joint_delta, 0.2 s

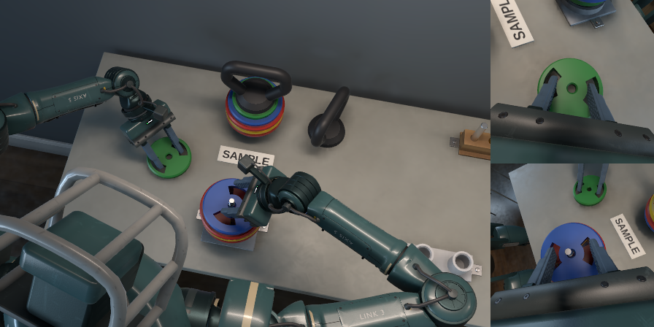R joints 85 72 -95 134 -85 48 -21, 344 -137 138, 13 60 -79, 98 -20 0, 56. L joints 78 25 -101 70 -52 70 -96, 457 42 22, -40 -51 -76, -79 61 0, 49. Torso joints 390. Base. Camera -74 -231 1335, 38 7 -92, 19 -98 1

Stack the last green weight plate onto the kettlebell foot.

R533467518426605590370503 L541522508580500475588490
